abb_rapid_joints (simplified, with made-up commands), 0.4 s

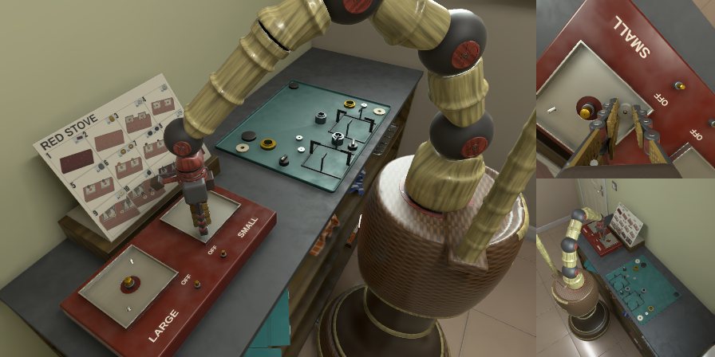R joints -23 24 29 83 0 43 170, 596 241 103, 0 0 -100, -54 84 0, 22. Torso joints 257. Base. Camera 235 768 816, 24 -70 -67, -95 -31 -2
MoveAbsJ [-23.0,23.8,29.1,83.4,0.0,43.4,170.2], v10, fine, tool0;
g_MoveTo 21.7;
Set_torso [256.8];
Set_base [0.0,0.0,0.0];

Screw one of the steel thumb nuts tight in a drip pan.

MoveAbsJ [-22.9,25.7,25.3,85.9,-0.1,42.9,170.2], v40, fine, tool0;
g_MoveTo 36.7;
Set_base [0.2,0.1,0.0];
